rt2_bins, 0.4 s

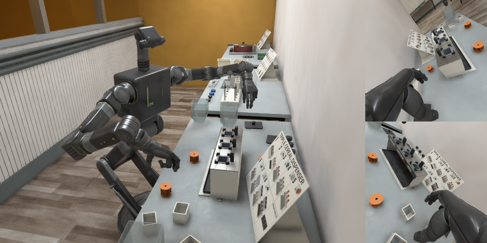R 442 -407 249, 1 1 -100, 66 75 1, 80, tips 15 -1 124, 23 95 125, 7 95 125, -10 41 67, -21 39 60. L 437 402 253, 0 -2 -100, -64 77 -1, 79, tips 15 0 124, 23 -94 126, 6 -94 126, -9 -40 67, -22 -39 60. Base. Camera 1033 -1081 831, -54 74 -40, 82 57 -4

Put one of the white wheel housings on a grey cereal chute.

0 161 112 104 128 129 79 42 128 128 128 128 128 128 128 128 128 128 128 128 128 128 128 128 128 128 128 128 128 44 128 128 128 128 128 128 128 128 128 128 128 128 128 128 128 128 128 128
